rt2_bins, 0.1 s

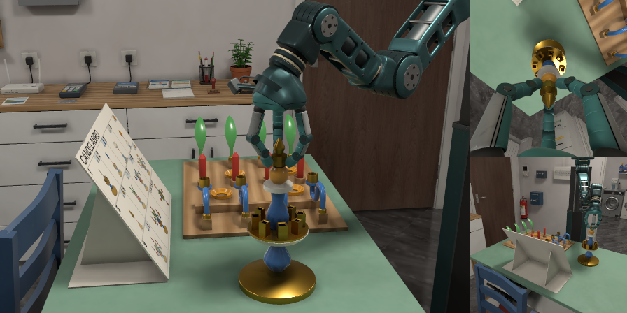R 646 77 258, 0 0 -100, -100 4 0, 27, tips 0 -21 153, 19 11 153, -19 11 153. Base. Camera 1166 828 571, -47 -82 -32, -87 50 -1

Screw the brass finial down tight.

0 128 128 128 128 128 127 224 128 128 128 127 127 128 128 128 128 128 128 128
